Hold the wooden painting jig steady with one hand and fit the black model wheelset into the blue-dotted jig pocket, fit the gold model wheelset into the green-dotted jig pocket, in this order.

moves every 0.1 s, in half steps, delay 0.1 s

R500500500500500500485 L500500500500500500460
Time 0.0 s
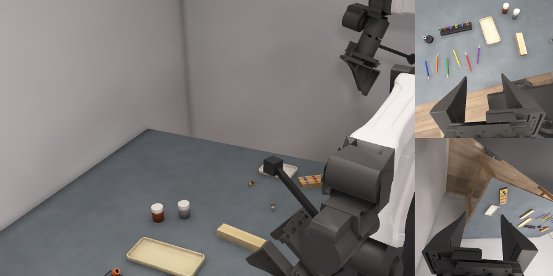C527 R609627553464593489487483402075 L520633397455582535564502577075

R492510497502498504500 L498496506500510500460
R478526493505494510500 L494492513502524501460
R465546491508490517500 L490486527502540501473
R453564491509488523500 L487482542503552499500
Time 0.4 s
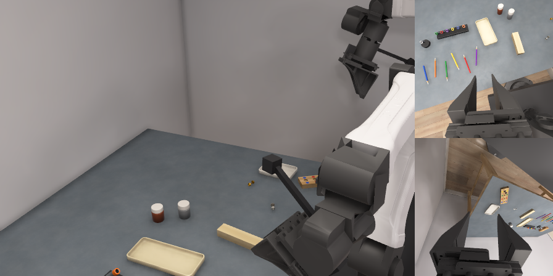C527 R606632553459591491491486401060 L519632400461582542574501567024

R444574490511486527500 L486482558503560499500
R440578490513484528500 L486488572503562502500
R441580488512484525500 L487492589503564502500
R449580486511486524500 L489496605503564499500
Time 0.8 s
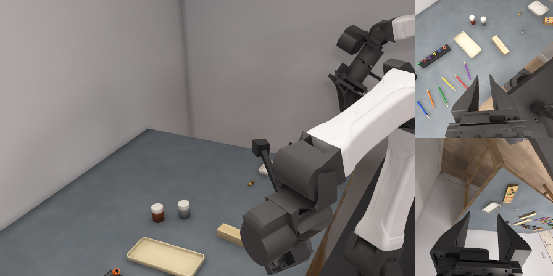C527 R594647551444582493503494400060 L516629414482581556595501530024

R457574486509486523500 L494500615503562499500
R464564486507488519500 L500504621503558499500
R470554488506490513500 L509508625503554499500
R479544491505492510500 L517510624504550498500
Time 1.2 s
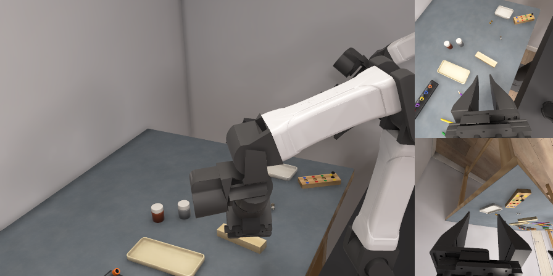C527 R586660549434575493512501401060 L516630437505580559599501489024

R490532493 L527512623502548497500
R498516496501498503500 L533514622502546497500
R499506497 L540516619501544498500
L547522614501542498500
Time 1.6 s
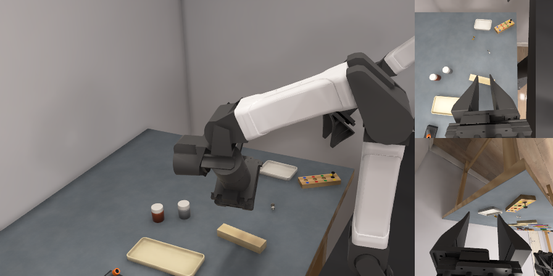C527 R585664549432573493513503401060 L522633460525579556591500458024

L553524609501540498500
L559526603502540497500
L565526602502540497500
L570528598501538498500
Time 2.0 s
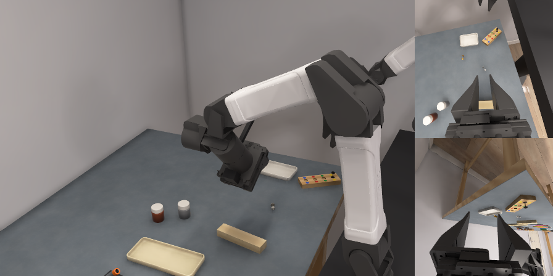C527 R585664549432573493513503401060 L533638481541578547576500435024

L578530594501538498500
L582532587501538498500
L585532582499536497500
L591534581499536497500
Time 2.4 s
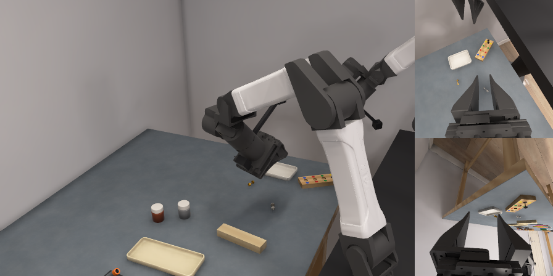C527 R585664549432573493513503401060 L548644499552578535556500417024

L595536574499534497500
L598540566499534497500
L592540553499532497500
L581540544501528498500
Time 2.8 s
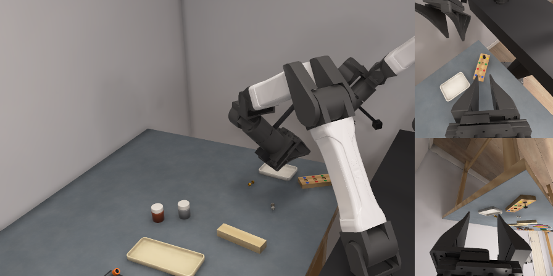C527 R585664549432573493513503401060 L564650511559577524538500408024

L569536530501524498500
L552528522499520497500
L535518513499512497500
L517510506
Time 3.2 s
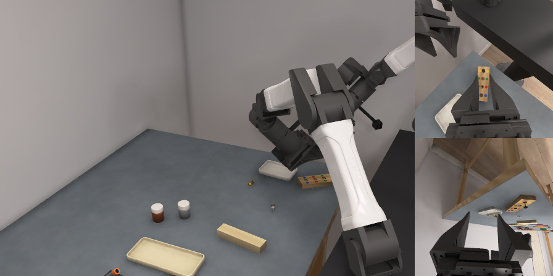C527 R585664549432573493513503401060 L577657517563576515523499403024

L506504502500502500500
hold
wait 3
L508518505499502502500
L520530510499504502500
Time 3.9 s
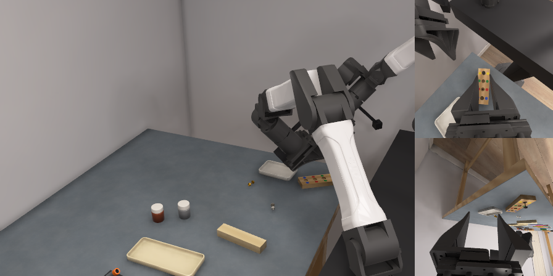C527 R585664549432573493513503401060 L578657517563576514522500403024

L527540510499506502500
L528540509499506502500
L525538509
L521534509501504503500
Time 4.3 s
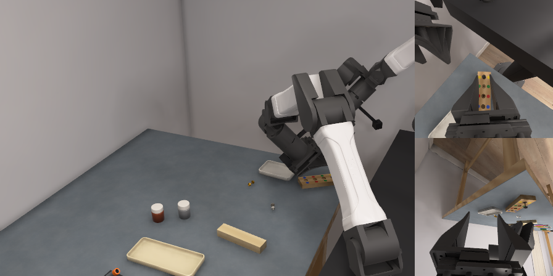C527 R585664549432573493513503401060 L583664519563577511519499402024

L516530505499502502500
L511528502
L504520501497500501500
hold
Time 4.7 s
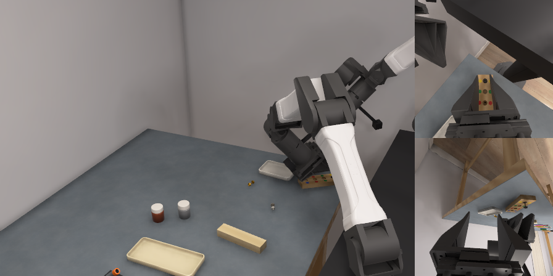C527 R585664549432573493513503401060 L586669520562577511518500402024

hold
hold
hold
L503506499
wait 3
L502516497500500500500
L504526498500502500500
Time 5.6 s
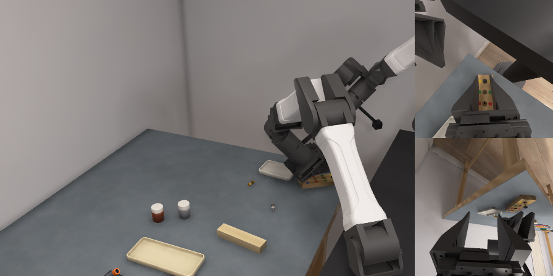C527 R585664549432573493513503401060 L586669520562577511518500402024

L505532496500502500500
L501526498
L501516498
hold
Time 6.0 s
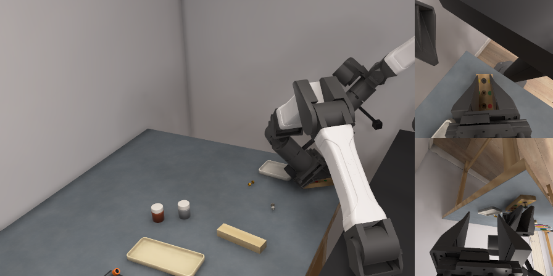C527 R585664549432573493513503401060 L586674520562577511517500402024

hold
L499506497498500499476
hold
L504504498
hold
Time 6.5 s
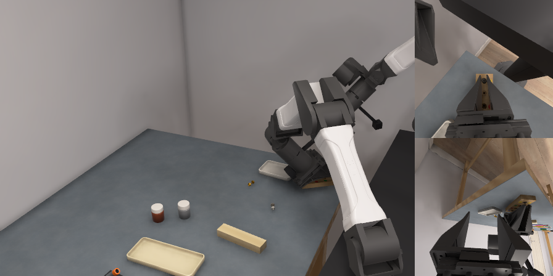C527 R585664549432573493513503401060 L586674520562577511517500402010

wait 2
R499502497 L497480501500500500500
R498504499 L489460502502500501500
L474462500
L454478497502500501500
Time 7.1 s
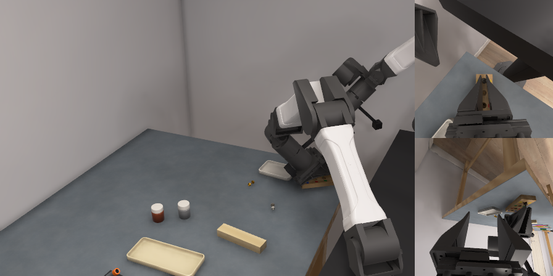C527 R585664549432573493513503401060 L585670520562578511517500401010

L441490495
R499502494 L438498496500500500500
R491506485500500500500 L439504494
R485510471 L443508492
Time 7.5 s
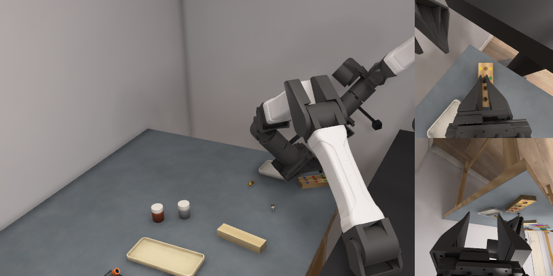C527 R584664548432573493514503401060 L574668519562578511517500402010

R476514456500502500500 L452512493
R469516444 L464514496
R463514435502502501500 L481512497
R462514434 L491506499
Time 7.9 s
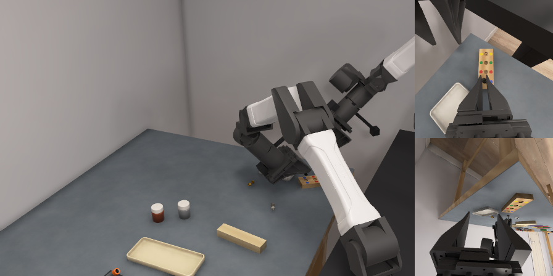C527 R580666540432573493513503401060 L566670518562578511517500401010

R466516435501500503500
R473518439
R477518444
R482518450
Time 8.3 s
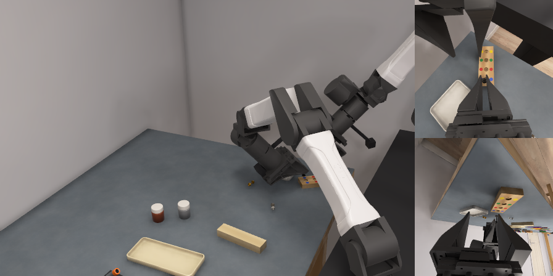C527 R572669526430572494513504401060 L565670518562578511517500402010

R486516460
R487512468
R490506482
hold
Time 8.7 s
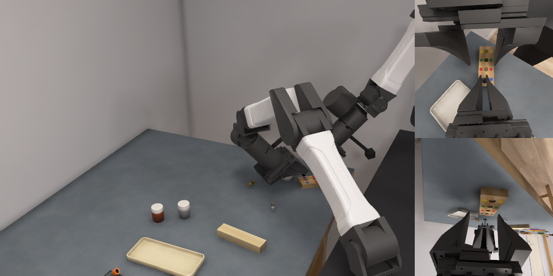C527 R571673520431572494513504401060 L565670518562578511517500402010

hold
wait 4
R499508494498502503500
R501520491
R504526493
